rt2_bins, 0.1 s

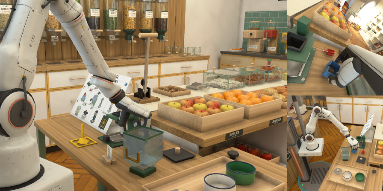R 604 -5 63, 0 0 -100, 79 -62 0, 33, tips 22 27 177, 21 102 178, 9 61 95, -14 57 86, -30 57 77. Base. Camera -333 -707 515, 79 57 -23, 58 -81 1

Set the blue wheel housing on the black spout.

0 129 129 139 128 128 120 222 128 128 128 128 128 128 128 128 127 128 128 127 128 128 128 128 128 128
